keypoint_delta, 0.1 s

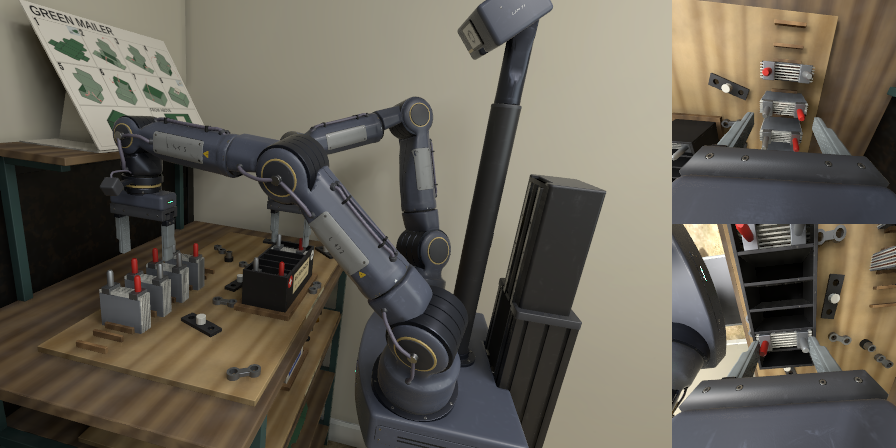R -82 316 896, 0 100 0, -98 0 22, 69. L -348 304 717, 0 100 0, -98 0 22, 85. Base. Camera 449, 3 29 96, 100 -10 0

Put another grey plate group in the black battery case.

R500511500490499502509500498 L500500500 B500500500
